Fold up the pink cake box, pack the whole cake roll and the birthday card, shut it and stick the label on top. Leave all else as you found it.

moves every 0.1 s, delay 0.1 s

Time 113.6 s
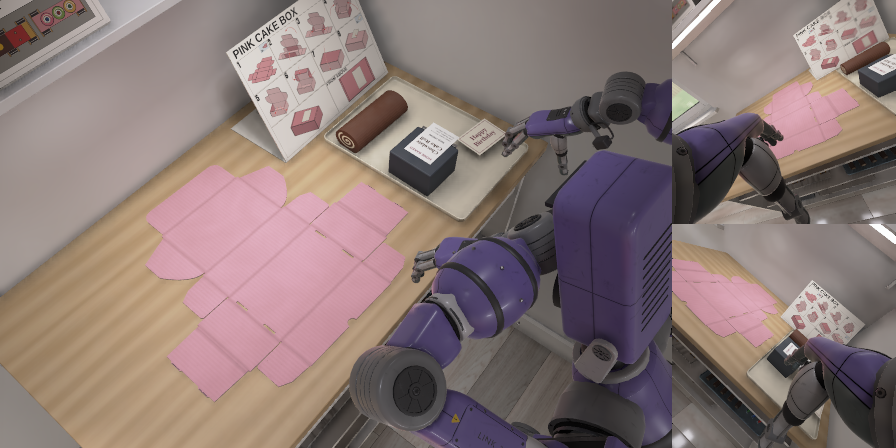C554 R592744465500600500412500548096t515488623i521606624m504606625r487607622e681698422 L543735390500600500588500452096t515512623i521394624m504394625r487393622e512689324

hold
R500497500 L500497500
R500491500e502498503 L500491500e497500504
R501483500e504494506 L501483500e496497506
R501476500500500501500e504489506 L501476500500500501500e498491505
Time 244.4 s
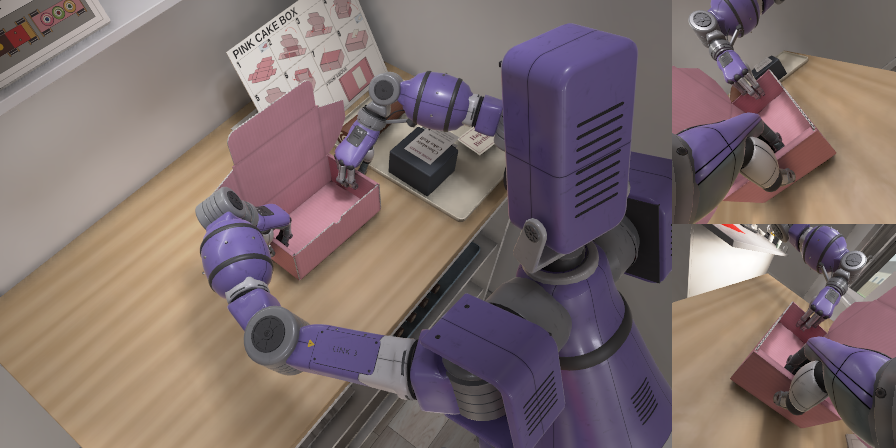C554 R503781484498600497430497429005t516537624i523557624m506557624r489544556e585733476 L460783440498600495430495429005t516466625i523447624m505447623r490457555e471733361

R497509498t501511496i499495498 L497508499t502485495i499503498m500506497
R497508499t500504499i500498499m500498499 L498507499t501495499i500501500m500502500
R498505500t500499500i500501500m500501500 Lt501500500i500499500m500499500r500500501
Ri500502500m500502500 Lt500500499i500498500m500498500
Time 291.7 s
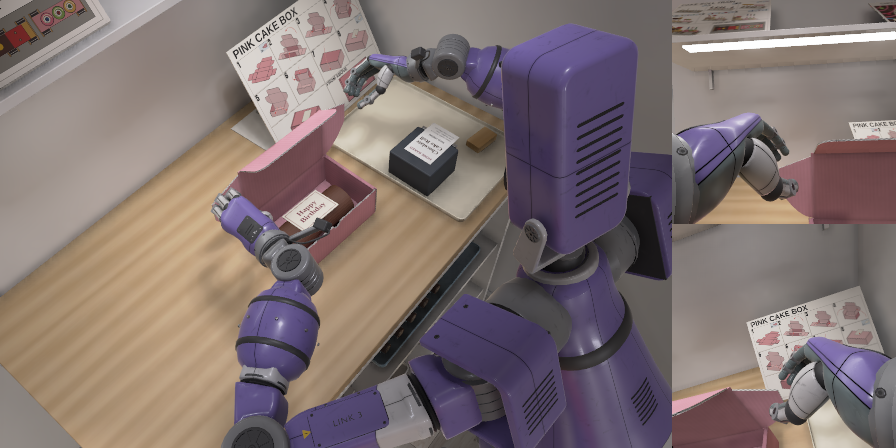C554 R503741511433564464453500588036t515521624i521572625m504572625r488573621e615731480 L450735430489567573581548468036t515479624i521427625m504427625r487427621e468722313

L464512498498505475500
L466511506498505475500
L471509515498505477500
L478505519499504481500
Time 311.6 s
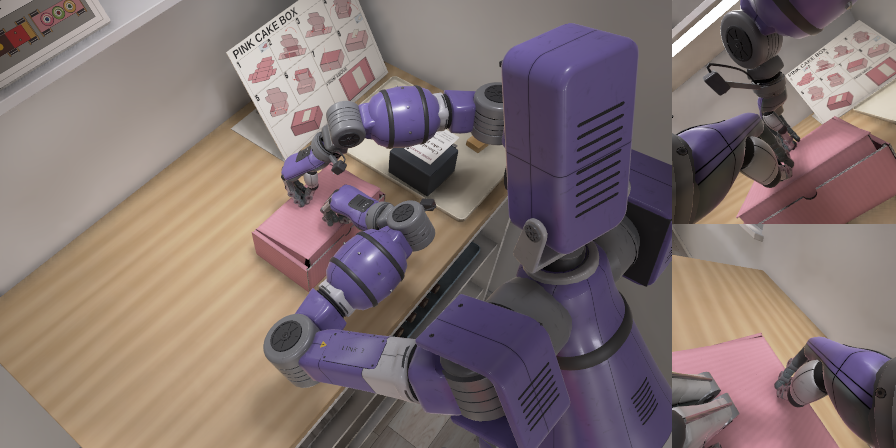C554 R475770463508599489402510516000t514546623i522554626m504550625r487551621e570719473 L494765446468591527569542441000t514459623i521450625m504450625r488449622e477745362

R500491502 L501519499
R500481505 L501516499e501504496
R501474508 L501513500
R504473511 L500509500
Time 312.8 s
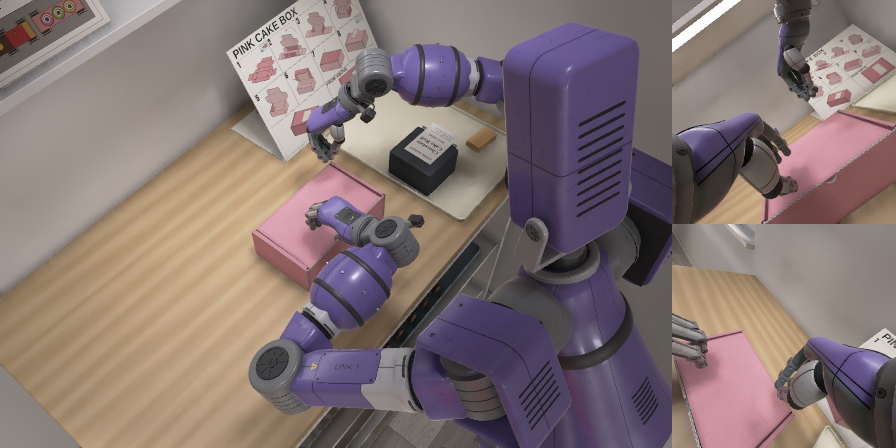C554 R489751477508599489402510516000t514546622i522555625m504550626r487551621e582711479 L487761437471591529564541435040t514481625i523425627m503428626r487426623e471741347

L470481461498511498500t501495500i500505499m500501500r500504500e495467428
R501500500 L470483460498510498500t501501500i500499500m500496500r500498500e503465428
L468488458498509498500t500512500i499488500m500487500r500487500e511465428
L468491459498508498500t500512500i500488500m500488500r500488500
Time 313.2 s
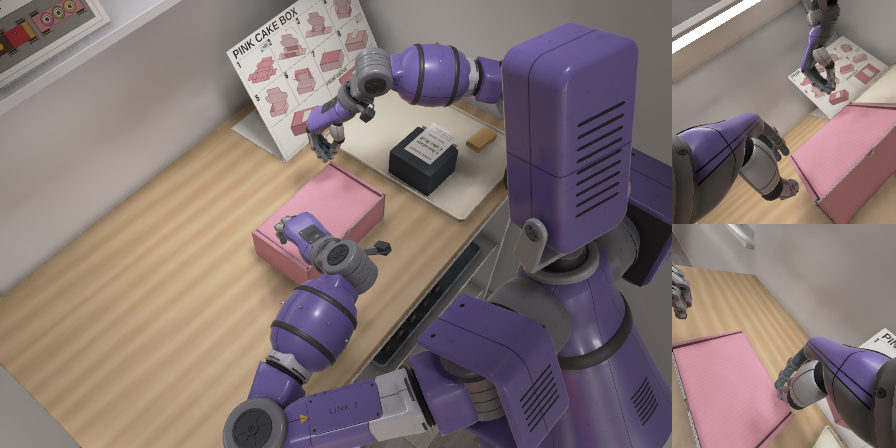C554 R489751477509599489402510516000t514546622i522555625m504550626r487551621e582711479 L475753420478593530554537424039t515480625i521426625m504427625r487426622e467727318

R500499500 L474494467499506499500i500493500
L481496475499504499500t500503500
L489499487
Ri499498499
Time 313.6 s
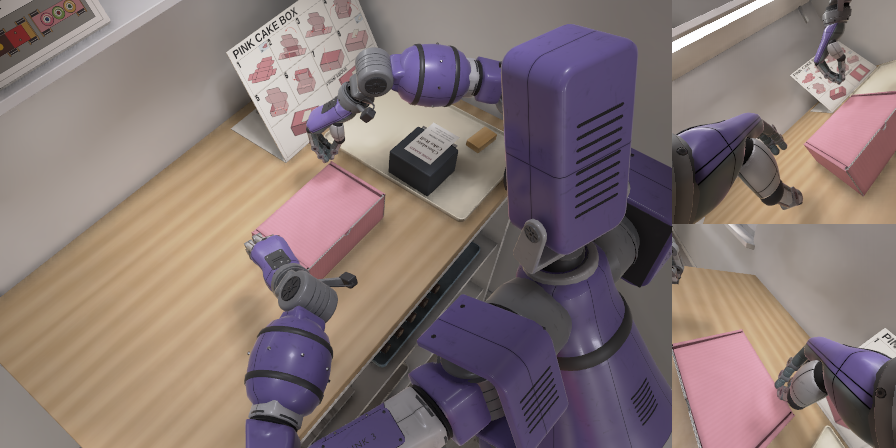C554 R489751477509599489402510516000t514546622i522555625m504550626r487551621e582711479 L464750406483594530547535419062t515492625i521415626m504415625r487414622e474716296

L499501500500500500500
hold
Ri500498500
R500500501500501500500
R504500504499504499500t500495501i500502500m500504500r500504501
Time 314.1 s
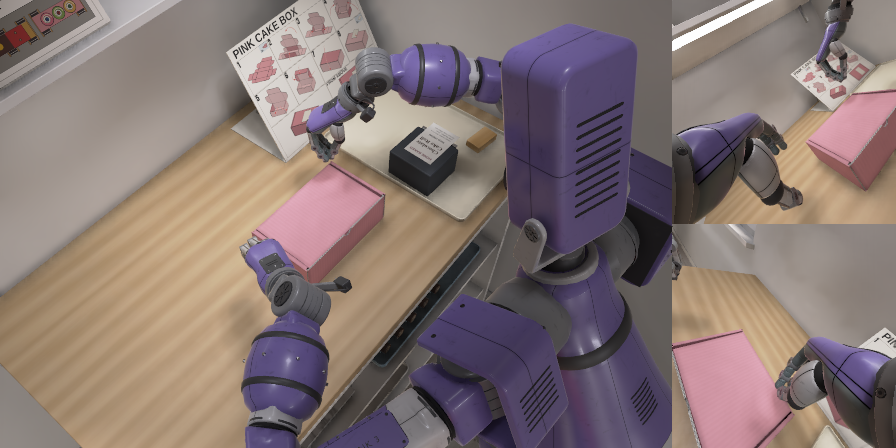C554 R489751477509599489402510516000t514546622i521555625m504550626r487551621e582711479 L463750405483594530546534418062t515492625i521415626m504415625r487414622e475715295

R510499508497509498500t500486502i500508500m499508499r500511501
R517498512495514496500t500480502i501513500m499514501r500516501
R522497515494518495500i500511500m500514500r500512500
R525497517493520495500r500507499
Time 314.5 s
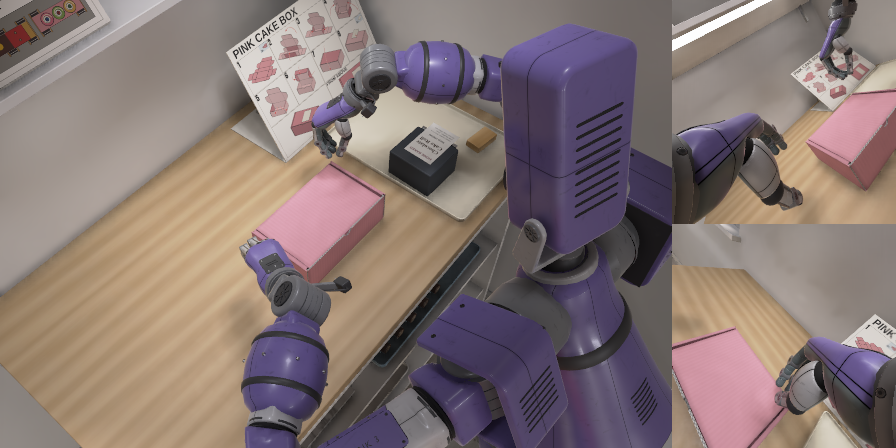C554 R493751480510598484405514528010t514534624i522562626m503558625r487561622e585710480 L463750405483594530546534418062t515492625i521415626m504415625r487414622e475715295

R525498518493520495500m501505500
R525498518493520494500e516494504
R525498518493520494500e515493503
R525497518493520494500t501501500i499499500e514495503
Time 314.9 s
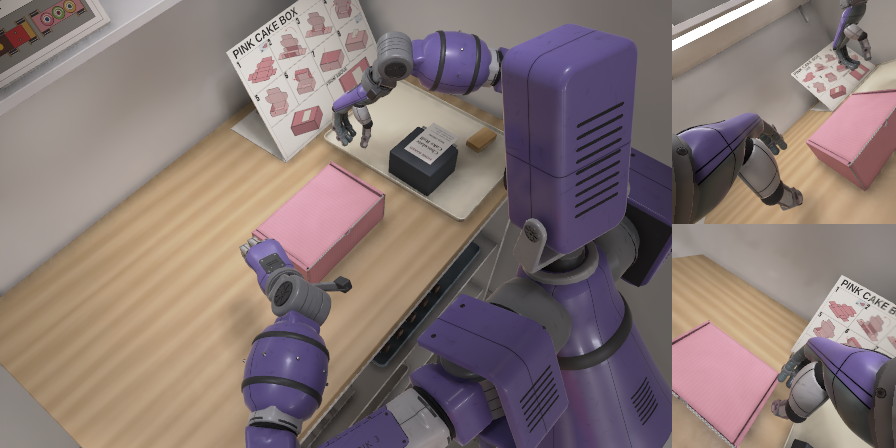C554 R503749487511595471418525552027t514526624i522568625m504568626r487567621e593709482 L463750405483594530546534418062t515492625i521415626m504415625r487414622e475715295

R525497518493520495500e516496502
R525499518493520495500
R525496518493520495500
R526501518492520494500
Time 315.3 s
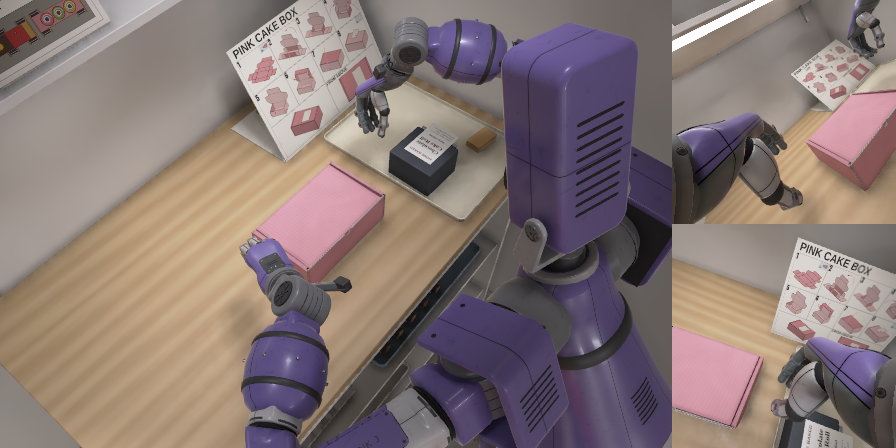C554 R514748494507591459439536570026t515526624i521567625m504568626r487568621e599707483 L463750405483594530546534418062t515492625i521415626m504415625r487414622e475715295

R525500518493520494500
R526504518493520494500
R526507518493520494500
R527510519493520494500
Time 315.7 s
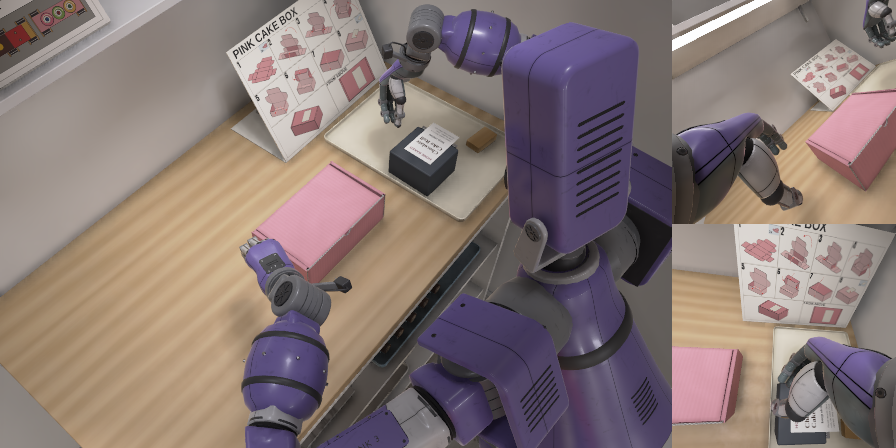C554 R524748501500585448465549580026t515527624i521567625m504568626r487568621e605707484 L463750405483594530546534418062t515492625i521415626m504415625r487414622e475715295

R527511519493520494500
R527512518493520495500
R527512518493520495500e512500500
R527512518493520494500
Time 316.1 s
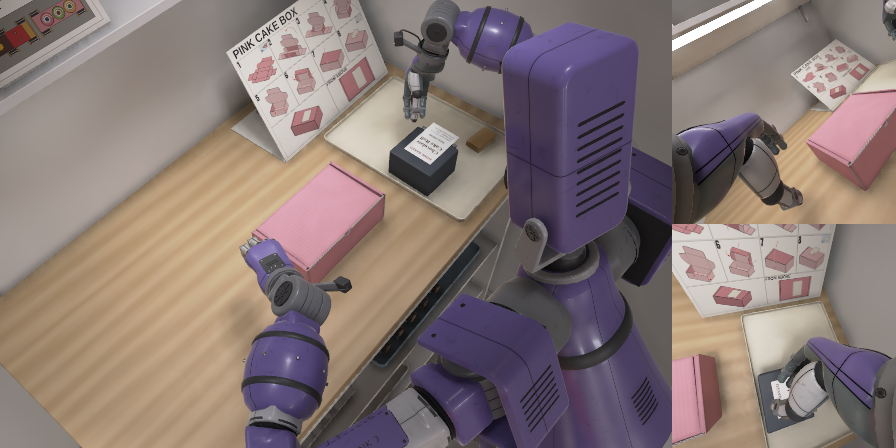C554 R536753508489580440493559580026t515527624i521567625m504568626r487568621e610709484 L463750405483594530546534418062t515492625i521415626m504415625r487414622e475715295

R527511518494520494500
R528512518493520494500
R527512518493520495500
R526512517493520495500
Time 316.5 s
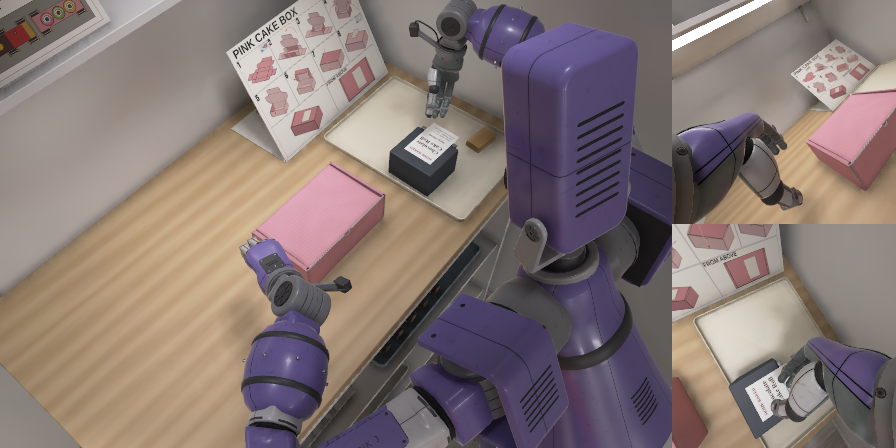C554 R547757516478575437521567571026t515527624i521567625m504568626r487568621e614709483 L463750405483594530546534418062t515492625i521415626m504415625r487414622e475715295

R525511516494519495500
R521509513495516495500
R515506510496511496500
R508503505498506498500
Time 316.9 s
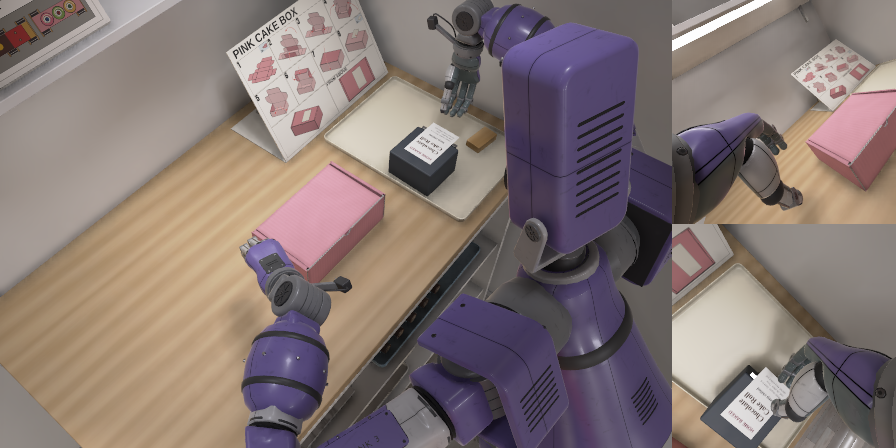C554 R557762522465571438543570556026t515527624i521567625m504568626r487568621e615711483 L463750405483594530546534418062t515492625i521415626m504415625r487414622e475715295

L500500500
R500500500
hold
R500501500
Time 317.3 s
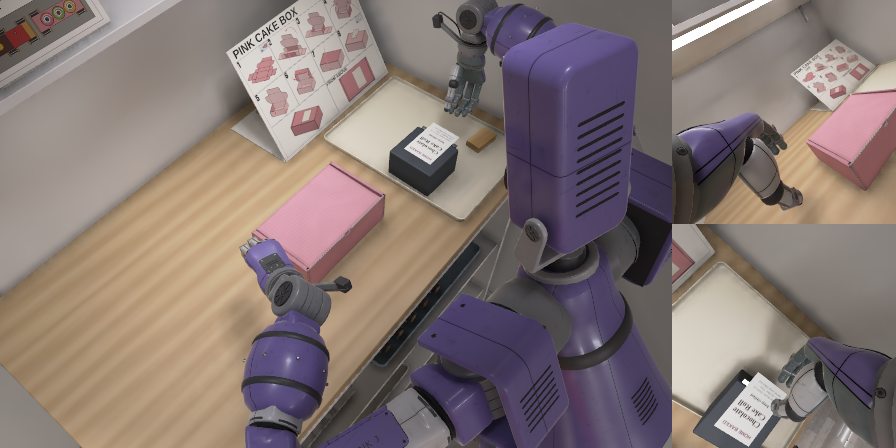C554 R559763524463570439548571552026t515527624i521567625m504568626r487568621e615711483 L463750405483594530546534418062t515492625i521415626m504415625r487414622e475715295

R499505499
R498512497
R496519495
R496524495
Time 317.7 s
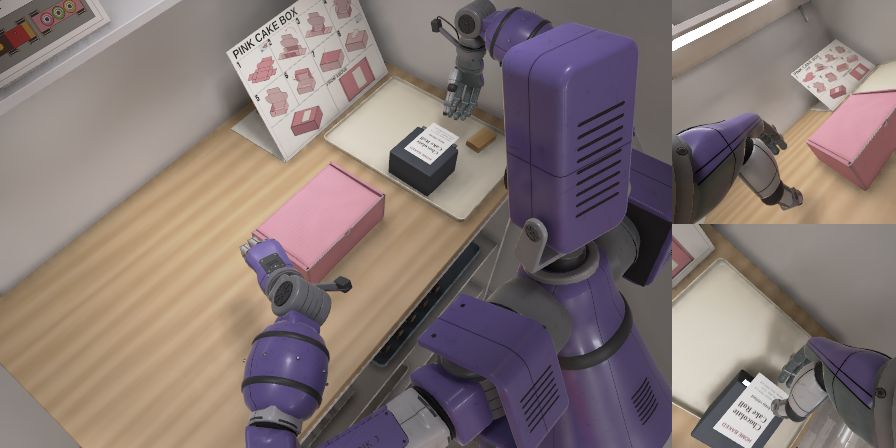C554 R558766523463570439547571552026t515527624i521567625m504568626r487568621e615712483 L463750405483594530546534418062t515492625i521415626m504415625r487414622e475715295

R496522495
R496519495e500504500
R494512493
R493507492t500502500i500497500m500496500r500498500
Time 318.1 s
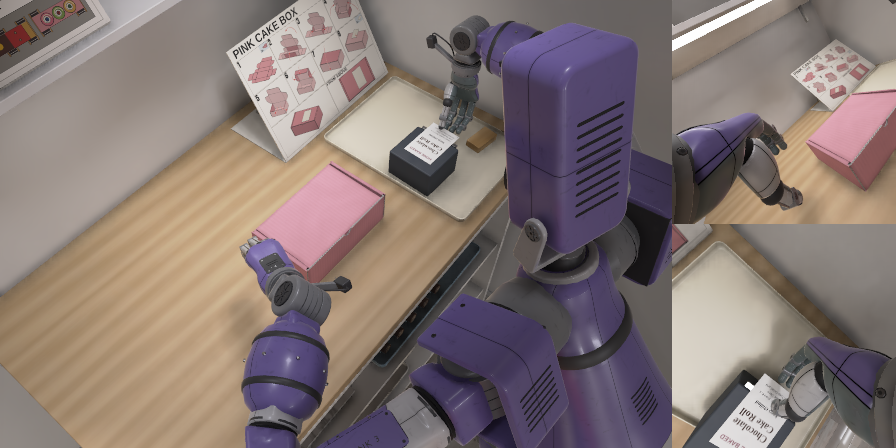C554 R556775520463570439548571552026t515527624i521567625m504568626r487568621e615716483 L463750405483594530546534418062t515492625i521415626m504415625r487414622e475715295

R493503492t500504500i500495500m500494500r500496500
R494501493i500495500r500496500
R497501496t500504500i500495500m500494499r500496500
R500501500t500503500i500495500m500494499r500496500
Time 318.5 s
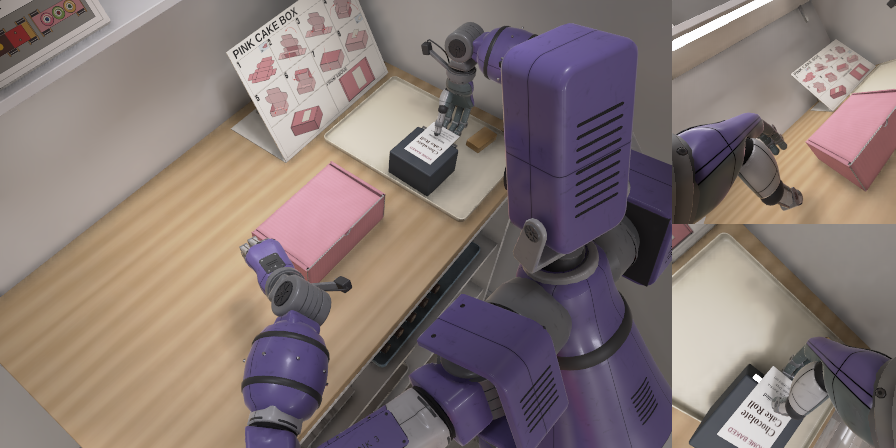C554 R553776517463570439547571553017t515530624i521562625m504562626r487564621e615716483 L463750405483594530546534418062t515492625i521415626m504415625r487414622e475715295

R502501501t500503500i500495500m500495500r500496500
R502501501t499503500i500494500m500495500r500496500
R502501502t499504500i500494500m500495500r500496500
R502501502i500494500m500495500r500496500
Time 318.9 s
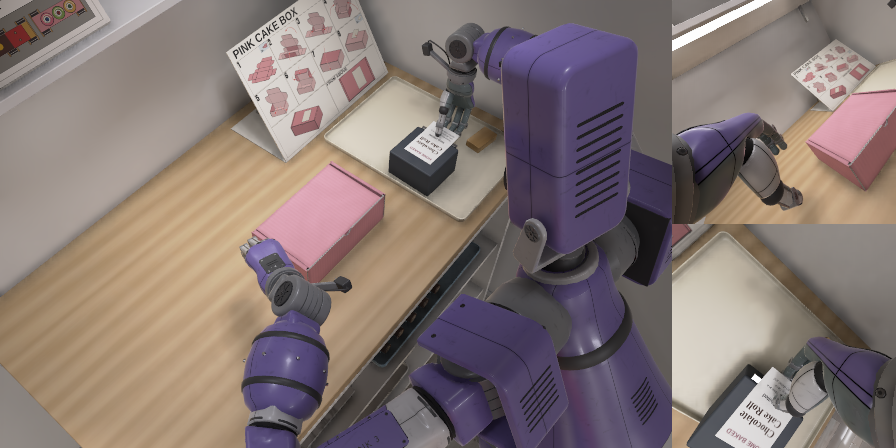C554 R554776518463570439547571552007t515534624i521556626m504556625r487559621e616716483 L463750405483594530546534418062t515492625i521415626m504415625r487414622e475715295

R502501501t500504500m500496500r500495500
R503501501t501504499i500497499m500500499r500492500
R503501501t501511496i500495497m500500498r500493500
R503501502t501516494i500493496m501499498
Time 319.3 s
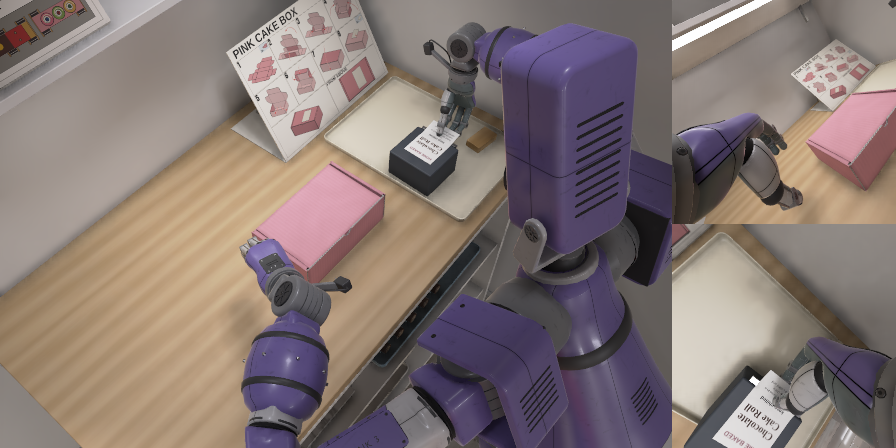C554 R555776518463570439547571552003t515533625i521552626m504552625r487552622e616716483 L463750405483594530546534418062t515492625i521415626m504415625r487414622e475715295

Ri500495497
R501500501i500496499m500498500r500498500
R500497500m500498500
R499494499t501513496i499496499
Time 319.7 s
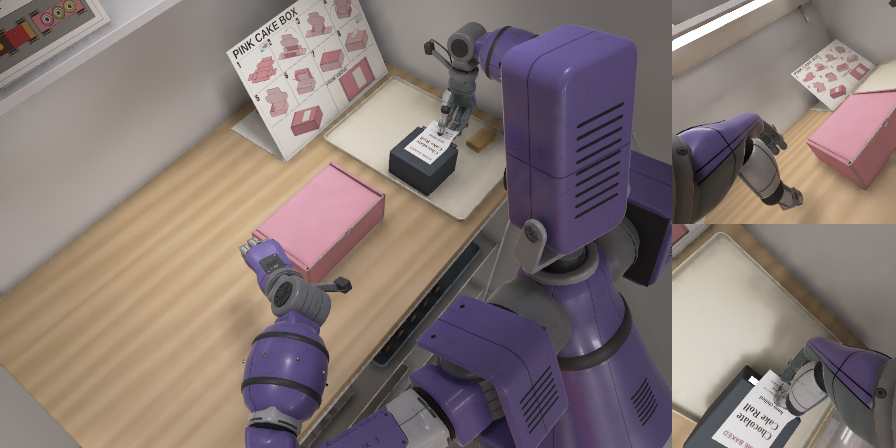C554 R555776518463570439547571552000t515537623i521550624m504552624r487548622e616716483 L463750405483594530546534418062t515492625i521415626m504415625r487414622e475715295

R498492497i499495498m500497498
R497491496i499494498m500496498
R495490494m500495498
R493490492i499493497
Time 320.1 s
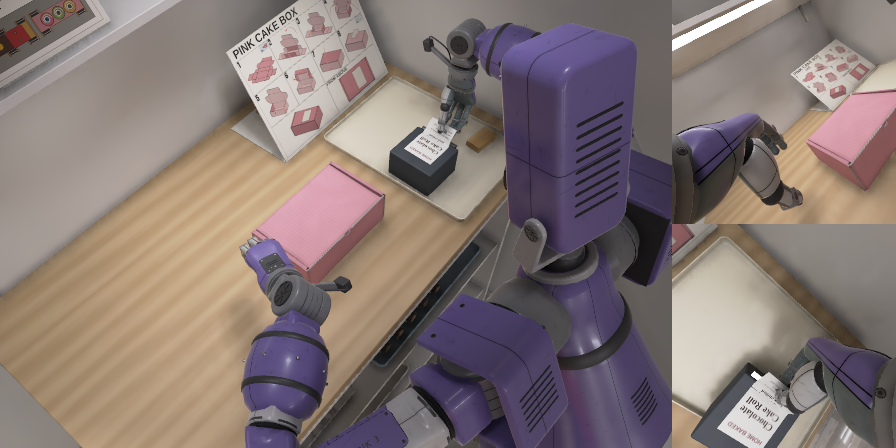C554 R554773517463570439548571552000t515540623i521551625m504551624r487547621e617715483 L463750405483594530546534418062t515492625i521415626m504415625r487414622e475715295

R491489490
R490489489
R489487488
R490485489
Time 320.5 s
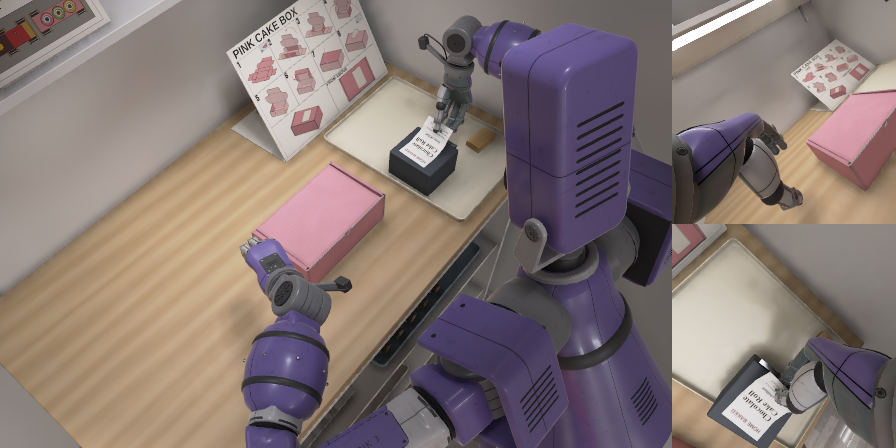C554 R550768513463570439548570553000t515539623i520550625m504550624r487547621e617714483 L463750405483594530546534418062t515492625i521415626m504415625r487414622e475715295

R490483489
R490482489
R490480489
R491477489
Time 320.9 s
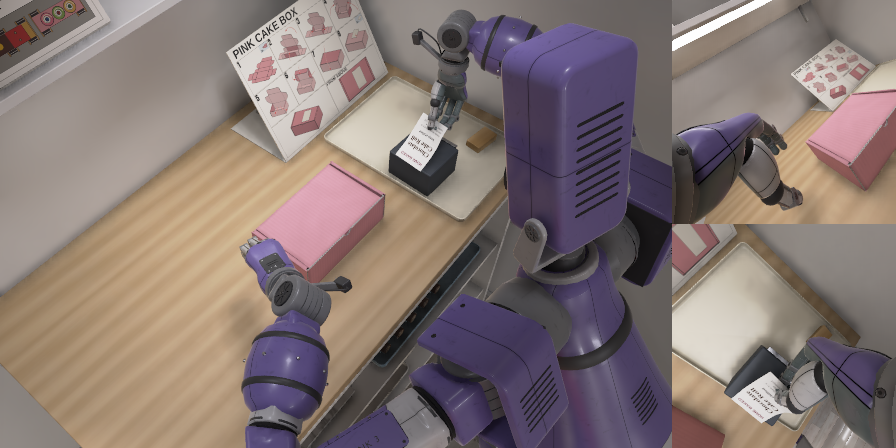C554 R546761508463570439548570553000t515539623i520550625m504550624r487547621e616712483 L463750405483594530546534418062t515492625i521415626m504415625r487414622e475715295

R492474491e495487501
R494474494
R496477497
R498483498
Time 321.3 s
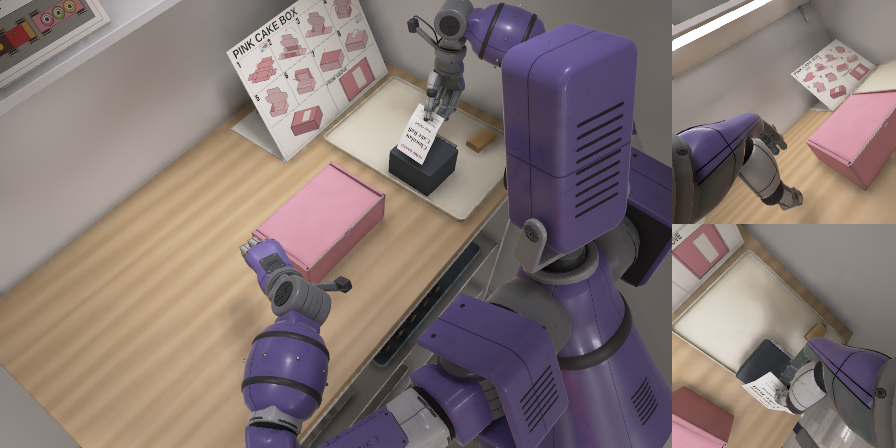C554 R543751505463570439548571553000t515539623i520550625m504550624r487547621e614707484 L463750405483594530546534418062t515492625i521415626m504415625r487414622e475715295

R499490499
hold
Rt500510497i500494498m501496498
hold
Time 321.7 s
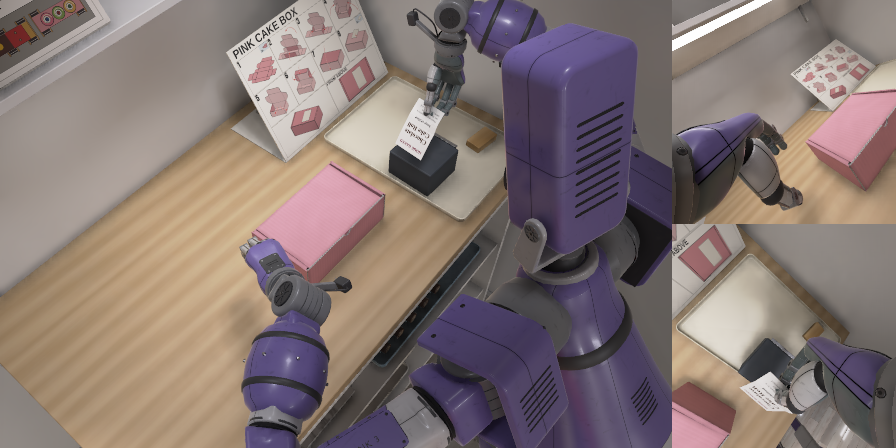C554 R543747505463570439548571552000t515539623i520550625m504550624r487547621e613706484 L463750405483594530546534418062t515492625i521415626m504415625r487414622e475715295

hold
R496500497501496500500
R491499494502491501500
R485499490503486501500
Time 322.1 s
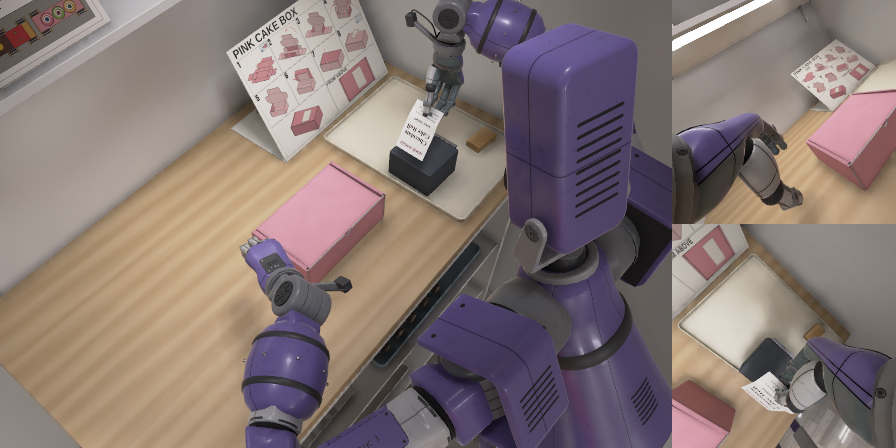C554 R542747504466571438545570555000t515539623i521551625m505550624r487547621e613706484 L463750405483594530546534418062t515492625i521415626m504415625r487414622e475715295

R480499487504482501500m500495497
R478498485504480501500
R478498485504479501500
R479498485504479501500
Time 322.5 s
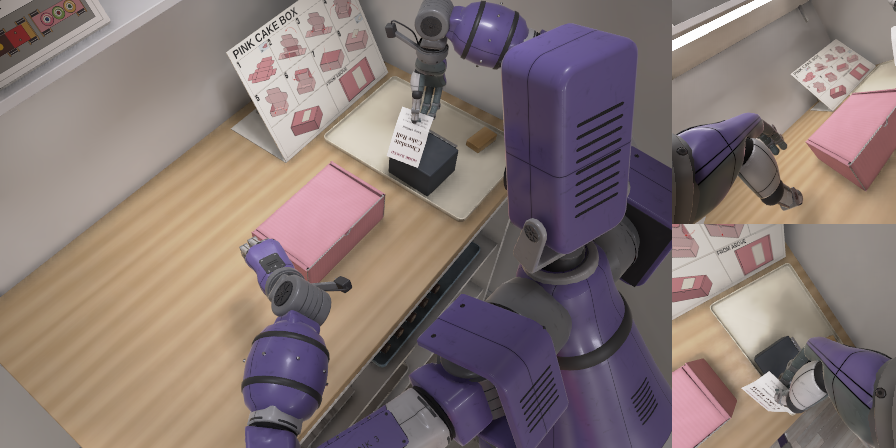C554 R534746498481574435528568568000t515539624i521551625m505550624r487547621e606705484 L463750405483594530546534418062t515492625i521415626m504415625r487414622e475715295

R478498485504479501500
R478498484504479501500e480494497
R478498485504480501500
R478498484504480502500
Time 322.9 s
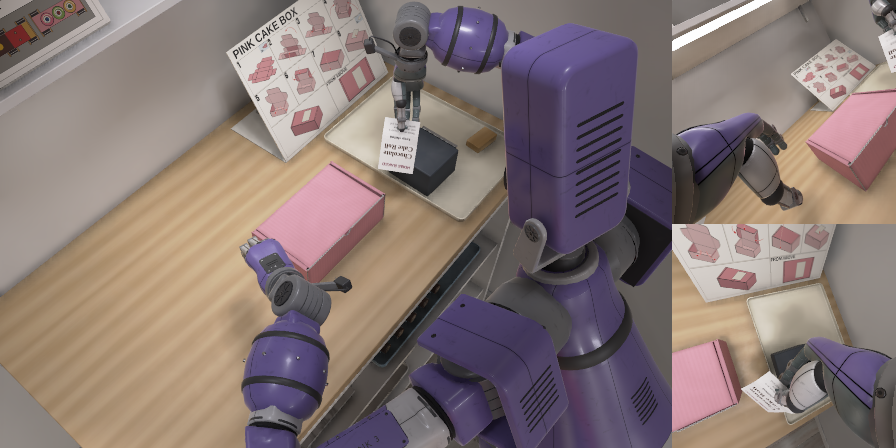C554 R526746492501577437505563577000t515539624i521551625m505550624r487547621e598704483 L463750405483594530546534418062t515492625i521415626m504415625r487414622e475715295

R479499484504480502500
R479498484504479501500
R478498484505479501500
R479498484504480501500
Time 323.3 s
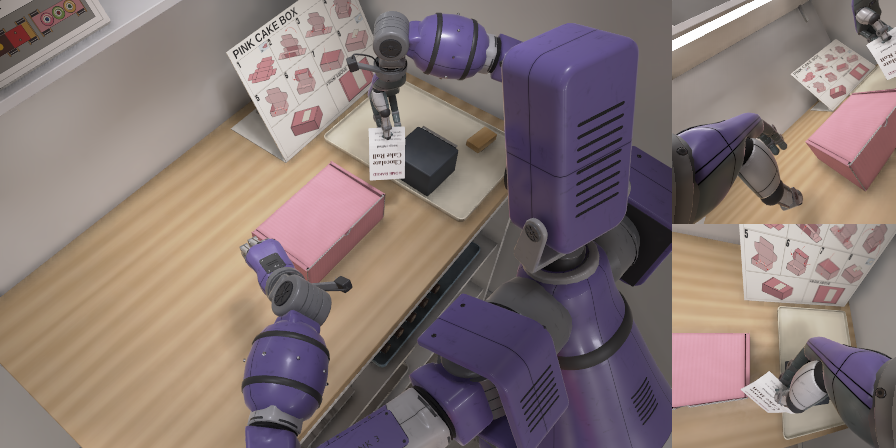C554 R517745486518581444479559578000t515539624i521551625m505550624r487547621e589703481 L463750405483594530546534418062t515492625i521415626m504415625r487414622e475715295

R480498484504480501500
R479498484504479501500
R479499483504480502500
R479498483504480502500e483494492
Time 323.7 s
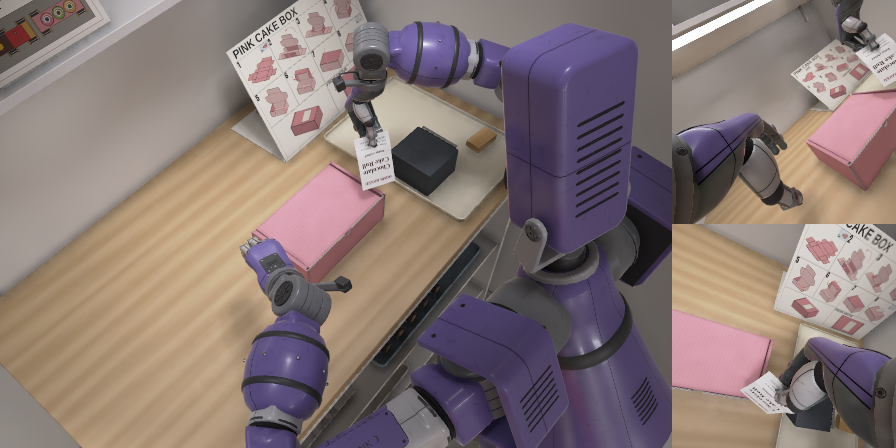C554 R509745480532584457456553572000t515539624i521551625m505550624r487547621e580702478 L463750405483594530546534418062t515492625i521415626m504415625r487414622e475715295

R480498483504480501500
R480498483504480501500
R480501482504482501500
R478503478503487501500
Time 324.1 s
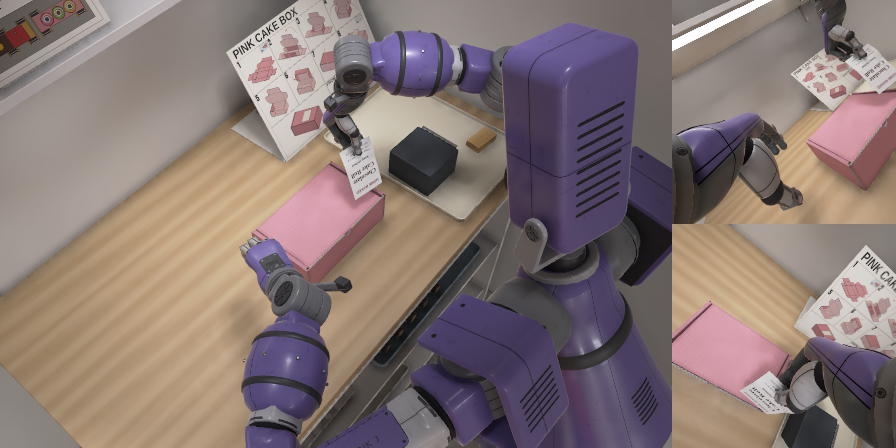C554 R501744473541587472436549559000t515539624i521551625m505550624r487547621e572700474 L463750405483594530546534418062t515492625i521415626m504415625r487414622e475715295

R477506475501492501500
R476508473
R476509472
R480510475
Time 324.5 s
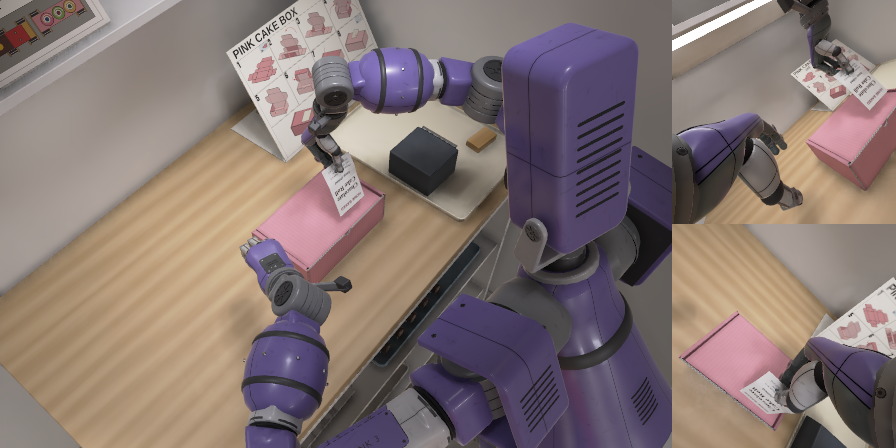C554 R491747463543588478429547553000t515539624i521551625m505550624r487547621e563701469 L463750405483594530546534418062t515492625i521415626m504415625r487414622e475715295

R484511480e485501488
R491512490
R495512498501500501500
R495513504
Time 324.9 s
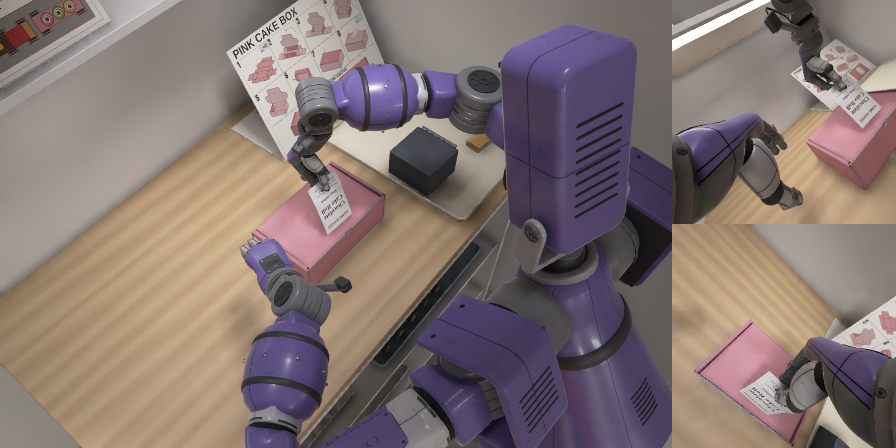C554 R485751456543588478430547553000t515539624i521551625m505550624r487547621e556702464 L463750405483594530546534418062t515492625i521415626m504415625r487414622e475715295

R493512506501500502500
R492512507501500503500
R492513507502500504500t501510497m500494497
R493513507503501505500
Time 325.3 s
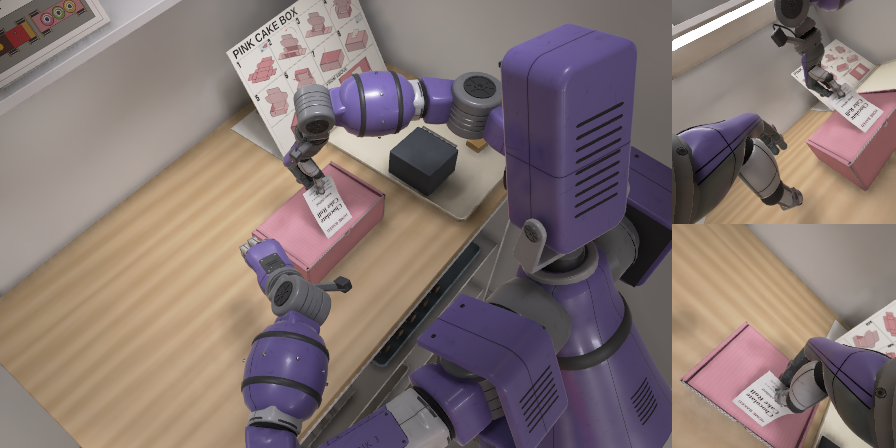C554 R482757459540589480428544554000t515539624i521551625m505550624r487547621e556705463 L463750405483594530546534418062t515492625i521415626m504415625r487414622e475715295

R494514506504501507500
R495515504505501510500
R497515503506501512500
R499514503506501513500
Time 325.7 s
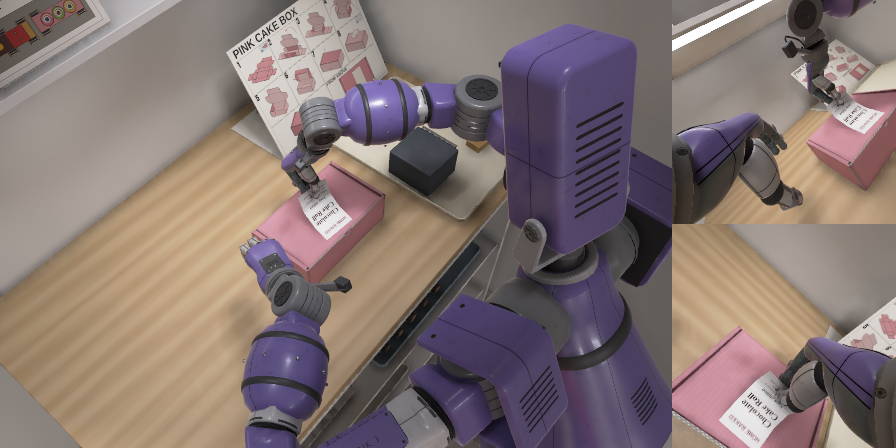C554 R479763461529595485424532557000t515539624i521551625m505550624r487547621e558709465 L463750405483594530546534418062t515492625i521415626m504415625r487414622e475715295

R500514502507501514500
R501512500507500514500
R501510499506500512500e516506510
R501506500503500507500e508502505
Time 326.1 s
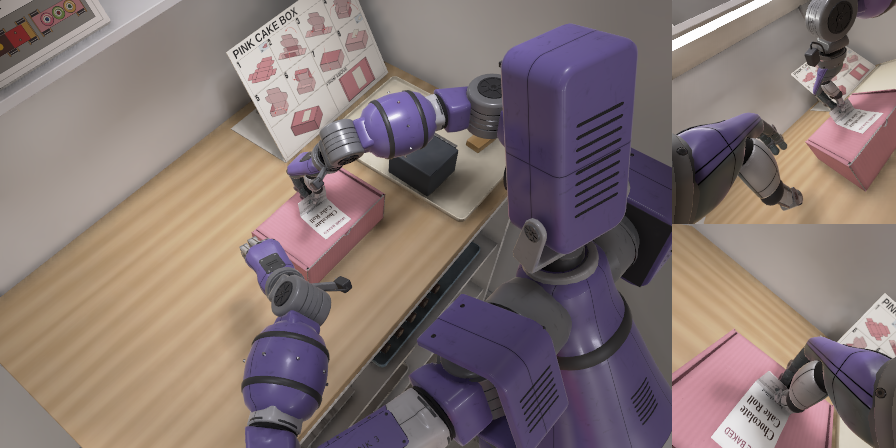C554 R478768462510599495421511560000t515539624i521551625m505549624r487547621e565713471 L463750405483594530546534418062t515492625i521415626m504415625r487414622e475715295

R500502500501500503500
hold
hold
R500503500501500501500t500507498i500495499m500496498
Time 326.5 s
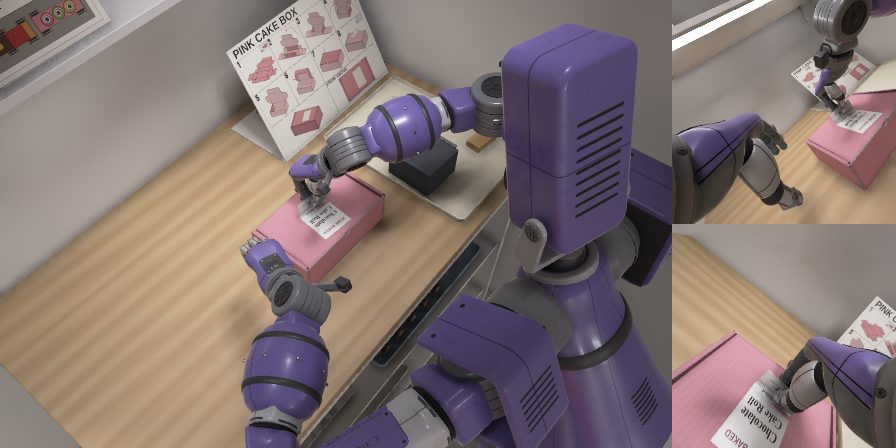C554 R478769462505600497420506560000t515539624i521551625m505549624r487547621e568713472 L463750405483594530546534418062t515492625i521415626m504415625r487414622e475715295

R500506500501500502500t500502499i500498499m500499499
R500509501t500499500i500501500m500501500r500501500
R500511501500500501500t500499500i500502500m500502500r500502500
R500513501501500501500t500500499i500508502m500503501r500503500
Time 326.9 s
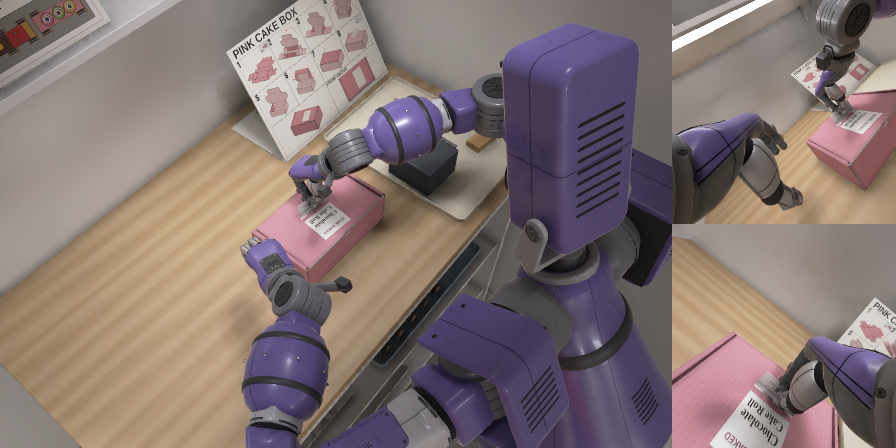C554 R478770462502600498420503560000t515535625i520548625m505549623r487548621e568714472 L463750405483594530546534418062t515492625i521415626m504415625r487414622e475715295

R500513501501500502500t500504499i500507502m500500501r500499500
R500513501502500502500t500502499i500509501m500502500r500502500
R500512501502500501500t500496499i500517499m500510500r500511500
R499511500501500501500t500488499i501522496m500516500r500517500
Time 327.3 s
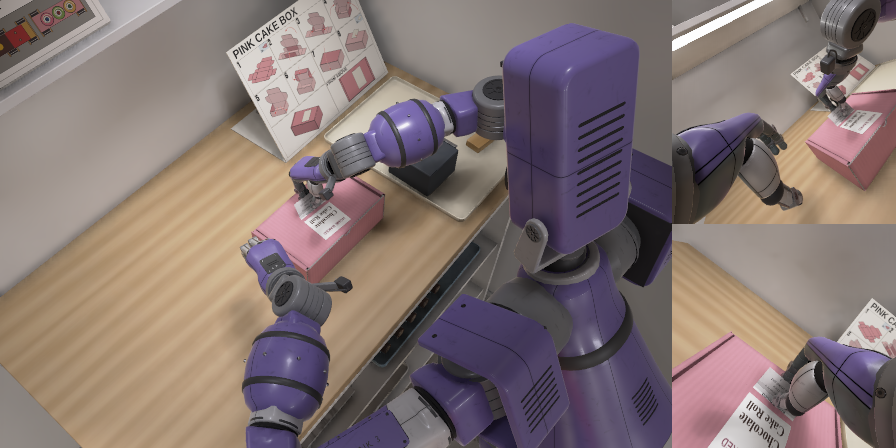C554 R477772463499600500420499560005t515533624i520555626m505551624r487550621e569716473 L463750405483594530546534418062t515492625i521415626m504415625r487414622e475715295

R498506501501500502500t500498500i501512498m500505501r500508500
R498504502502500502500t500488502i501514499m500505501r500507500
R498504503502500502500t499483502i500509501m499508502r500508500
R498505503t499476501i500508502m499515501r500514500
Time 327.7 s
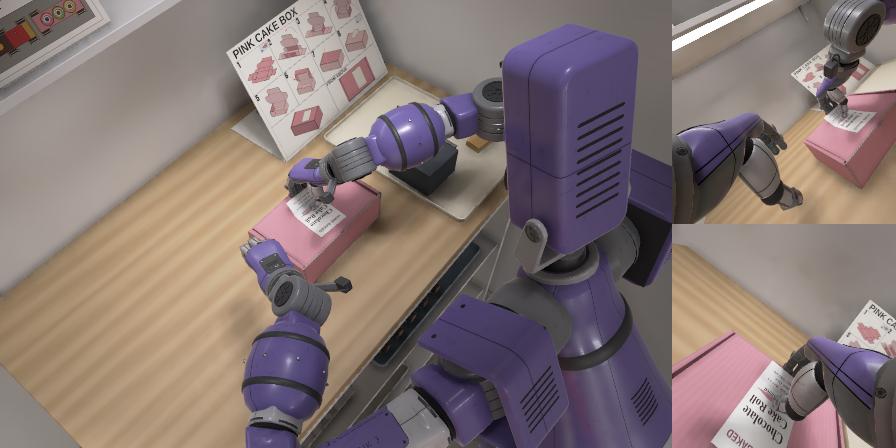C554 R476772463495600502420495560021t516530623i521571623m505562625r487563621e569717473 L463750405483594530546534418062t515492625i521415626m504415625r487414622e475715295

R498505503501500501500t499473500i500505502m500514500
R499505501t499474499r500509500
R499505501501500501500t499481499i500500501m500502500r500503500
R499505502t499481498i500505500m500505500r500507500
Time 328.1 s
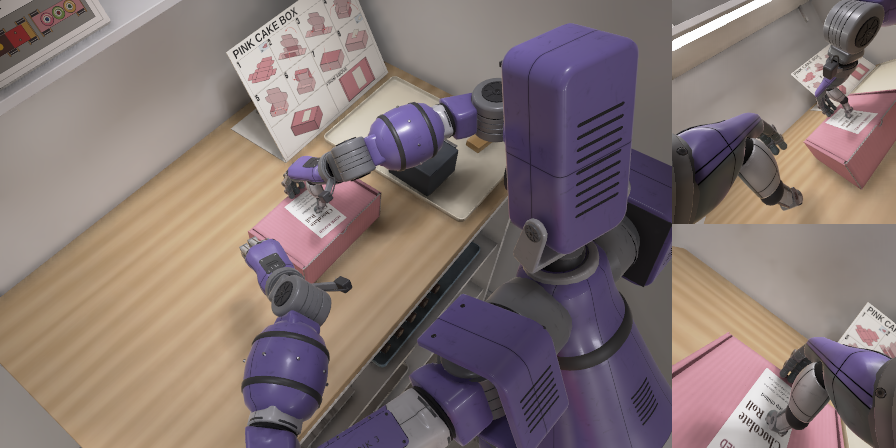C554 R475772464494600503420493560054t516509623i521578625m504578625r487577621e569717473 L463750405483594530546534418062t515492625i521415626m504415625r487414622e475715295

R499505502501500501500t501486499i500506500m500506500r500507500
R499505502501500501500t499489499
R499504501t500496500
R500502501501500501500t499500500
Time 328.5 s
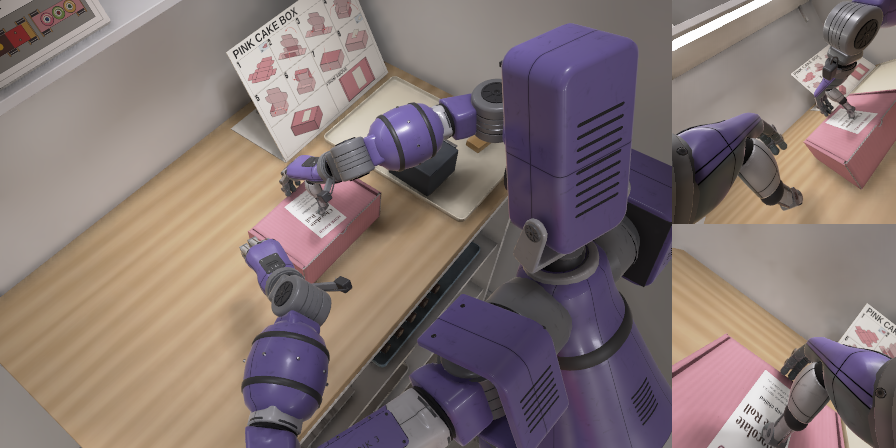C554 R474772465492600504420492560071t515497622i521583625m504583625r487584621e569717472 L463750405483594530546534418062t515492625i521415626m504415625r487414622e475715295

R501498500t499503501
R505492497t500506501
R509487493499500499500t500508501
R515490487498500496500t500509501e505489504
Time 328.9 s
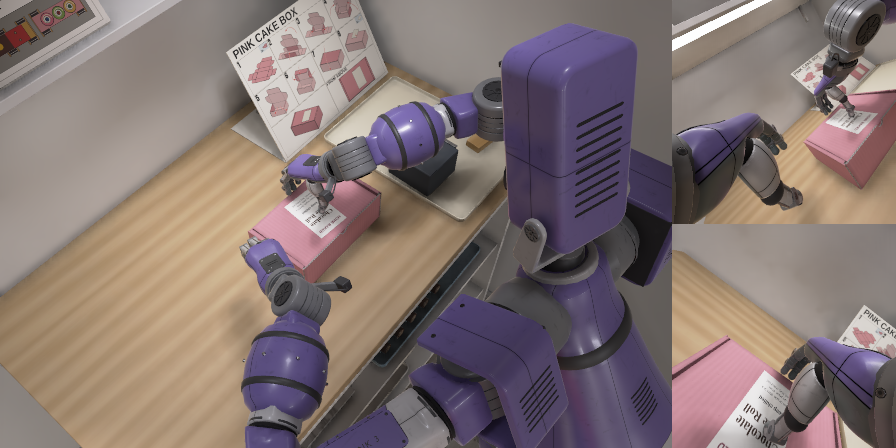C554 R475770464492600504420491560068t515501623i521583625m504584625r487584621e569717473 L463750405483594530546534418062t515492625i521415626m504415625r487414622e475715295

R518498484497500494500t500508501e503492503
R515505487497500494500e503498502
R510511493498500496500e501503500
R504513497499500498500
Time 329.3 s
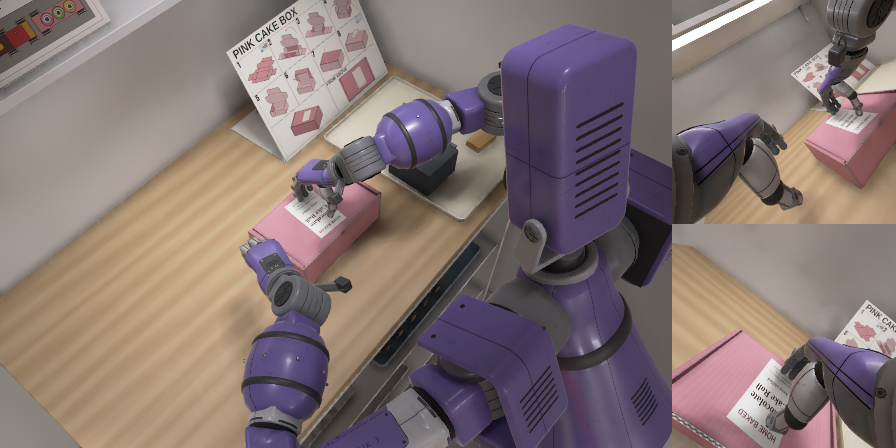C554 R481770459499600500420499560059t515509624i521583625m504584625r487584621e571714474 L463750405483594530546534418062t515492625i521415626m504415625r487414622e475715295

R501513499499500498500
R499509499499500497500
R500508499498500495500
R500508500497500494500
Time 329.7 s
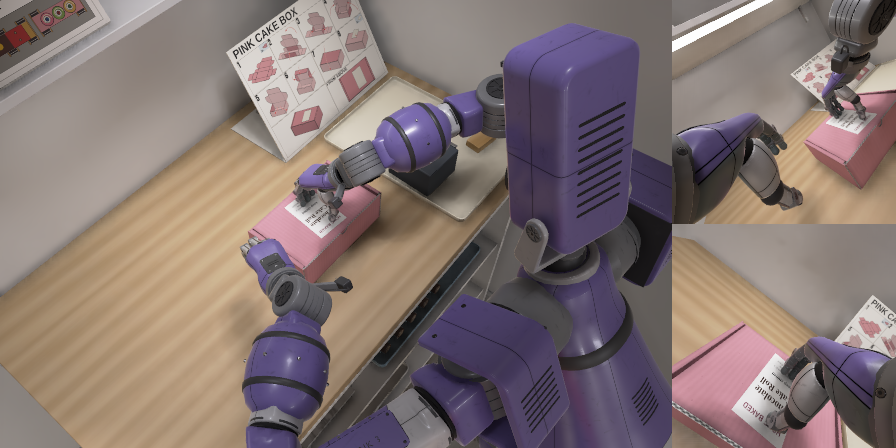C554 R482772458501600500420501560058t515510624i521583625m504583625r487584621e571715474 L463750405483594530546534418062t515492625i521415626m504415625r487414622e475715295

R500507500496500494500
R501501500497500495500m500501501
R503493500t500498500i500504501m500504501r501502500
R511480503t500492500i500509501m500510501r501508500
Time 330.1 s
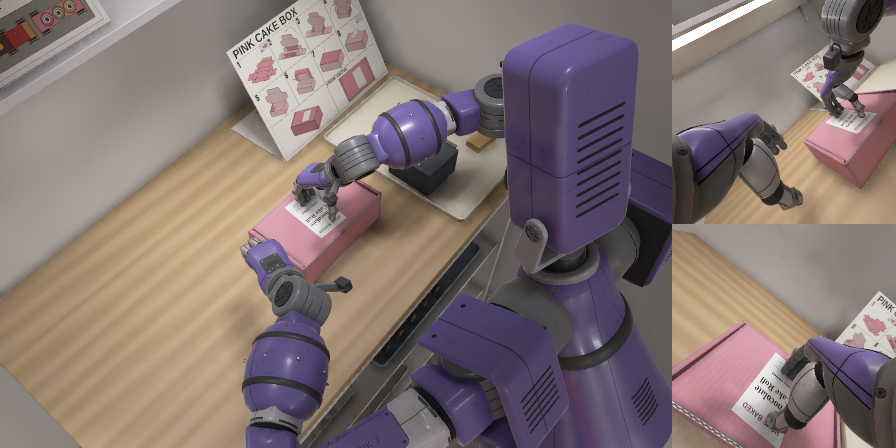C554 R482772458506600496421507560059t515510624i521584625m504584625r487584621e569715473 L463751405483594530546534418062t515492625i521415626m504415625r487414622e475715295

R519467507t500488500i500512500m500513500r500512500
R528463510m500509499e525478513
R531464512i500504499e529478513
R528469511
